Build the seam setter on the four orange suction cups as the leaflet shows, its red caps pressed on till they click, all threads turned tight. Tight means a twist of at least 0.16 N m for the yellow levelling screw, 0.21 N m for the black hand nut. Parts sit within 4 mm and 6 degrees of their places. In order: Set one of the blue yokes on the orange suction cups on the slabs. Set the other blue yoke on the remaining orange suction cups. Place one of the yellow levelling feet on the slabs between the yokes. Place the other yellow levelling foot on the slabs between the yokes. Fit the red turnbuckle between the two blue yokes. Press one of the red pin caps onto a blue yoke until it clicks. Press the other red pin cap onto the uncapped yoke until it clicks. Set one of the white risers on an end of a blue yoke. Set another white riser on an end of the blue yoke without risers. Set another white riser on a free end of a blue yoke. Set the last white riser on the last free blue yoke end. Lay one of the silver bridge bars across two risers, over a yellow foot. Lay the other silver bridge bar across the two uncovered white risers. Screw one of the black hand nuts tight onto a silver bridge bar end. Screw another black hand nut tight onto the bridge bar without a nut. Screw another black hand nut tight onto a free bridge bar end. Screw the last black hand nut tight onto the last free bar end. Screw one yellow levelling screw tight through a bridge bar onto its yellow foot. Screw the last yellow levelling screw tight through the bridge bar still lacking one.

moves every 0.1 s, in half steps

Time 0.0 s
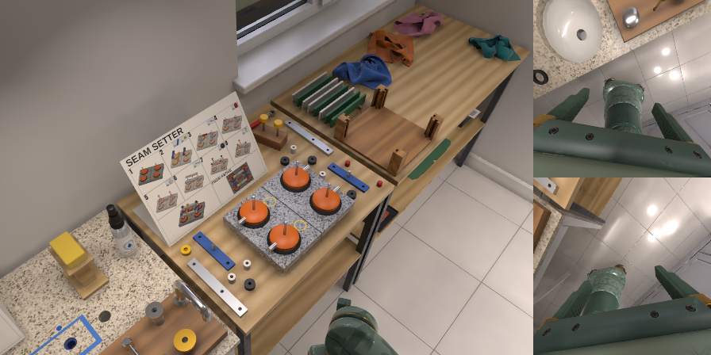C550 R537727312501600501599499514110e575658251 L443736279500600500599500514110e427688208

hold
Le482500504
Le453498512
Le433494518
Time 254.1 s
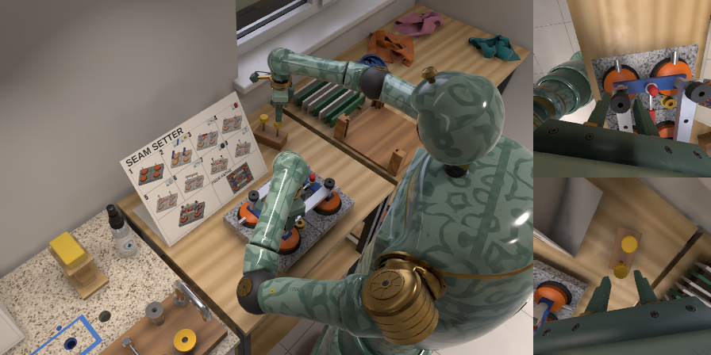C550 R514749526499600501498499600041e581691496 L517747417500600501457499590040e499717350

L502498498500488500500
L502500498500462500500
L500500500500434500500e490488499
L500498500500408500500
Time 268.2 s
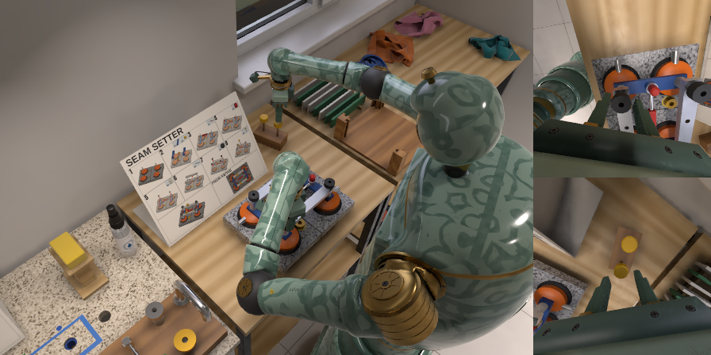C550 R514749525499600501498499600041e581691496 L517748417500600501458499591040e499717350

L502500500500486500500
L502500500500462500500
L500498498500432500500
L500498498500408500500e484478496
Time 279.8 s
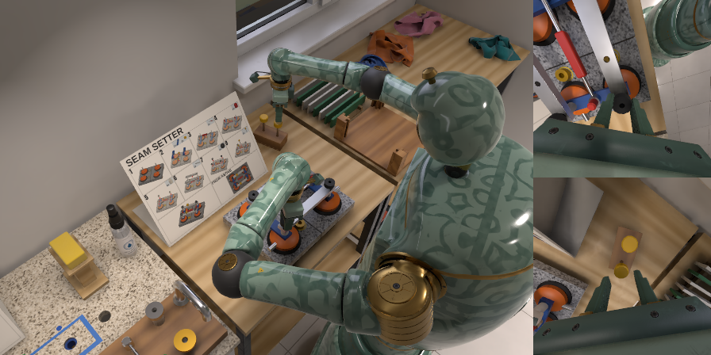C550 R514749525499600501498499600041e581691496 L518748416499600501515501401029e488697350

L500500500502610500500e510528497
L500500502500610500500
L500500502500612500500
L500500502500612500500e514532497
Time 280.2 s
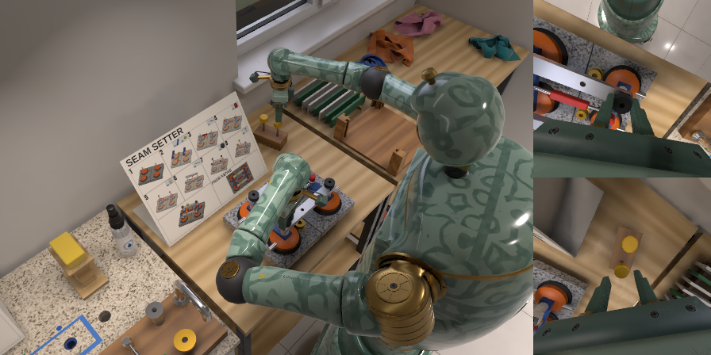C550 R514749525499600501498499600041e581691496 L517748416499600501436500423029e490702349

L500500502500610500500
L500500502500612500500
L500500502500610500500
L500500502500594500500e516528501
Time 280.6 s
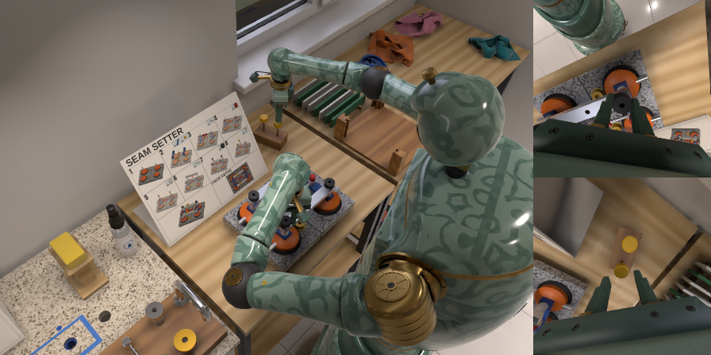C550 R514749525499600501498499600041e581691496 L517748416499600501400499492030e492707349

L502500502500572500500
L502500498500542500500
hold
hold
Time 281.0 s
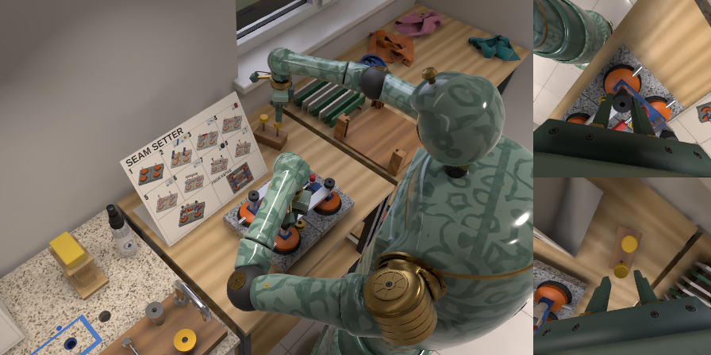C550 R514749525499600501498499600041e581691496 L517748417500600501403499525031e494710349

L500500500500536500500
L500500500500568500500
L500500498500578500500
L500500498500578500500e516522501
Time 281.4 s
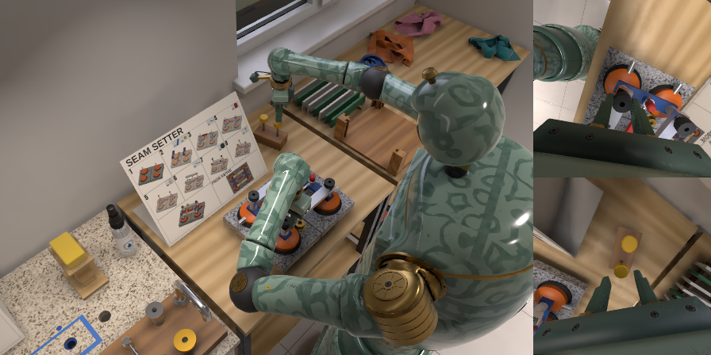C550 R514749525499600501498499600041e581691496 L517748416500600501420499560030e496713349

L500500500500578500500
L500500500500574500500
L500500500500548500500
hold
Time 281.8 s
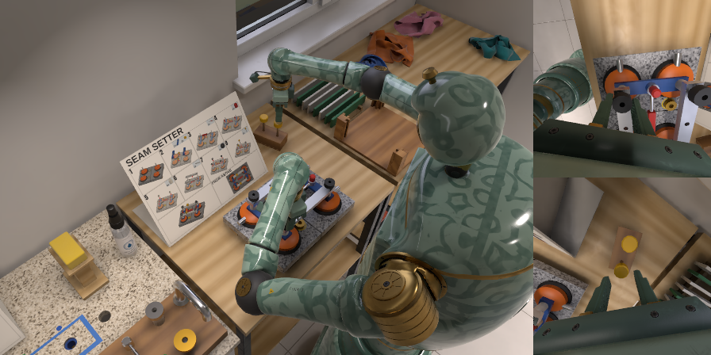C550 R514749525499600501498499600041e581691496 L518748416500600501456499590031e498716349

hold
hold
L498500500500502502510
hold
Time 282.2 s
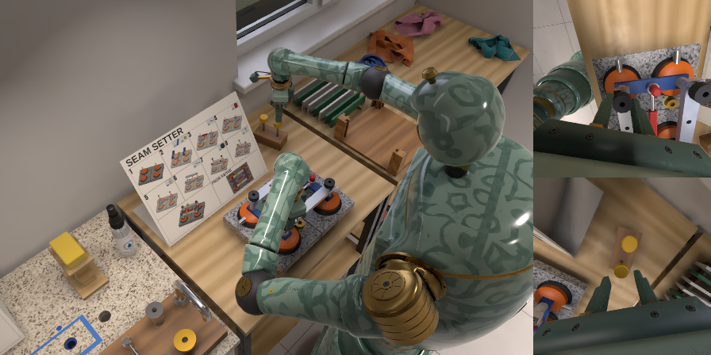C550 R514749525499600501498499600041e581691496 L517748416499600501458499591041e498716349

hold
hold
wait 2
R502514498 L502478500
R502530496 L499456494500498500500
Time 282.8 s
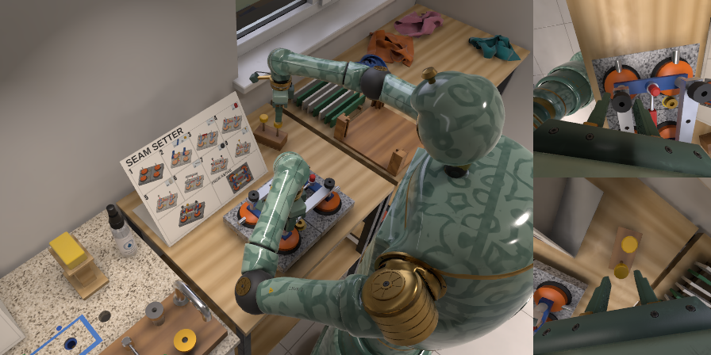C550 R514750525499600501498499600041e581692496 L517747417499600501458499591041e497715350

R502540498 L489450473500488500500
R500542498 L481458446500478498500
R500532498 L473482426500472498500e469482429
R500518500500500500481 L470506414500466500500e480502412
